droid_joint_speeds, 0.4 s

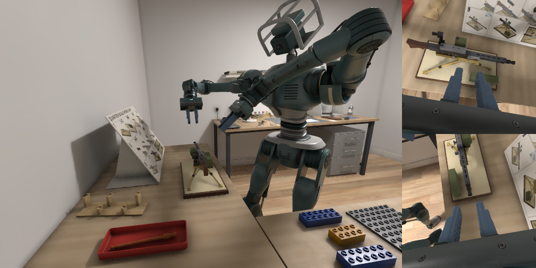R joints 89 77 -86 116 -74 57 -25, 450 -244 192, 32 53 -79, 87 -50 2, 26. L joints 116 22 -117 120 -129 49 88, 468 -23 193, 61 -38 -70, -53 -85 0, 22. Torso joints 417. Base. Camera 960 476 345, -59 -77 -24, -78 62 -4

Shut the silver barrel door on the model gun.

done
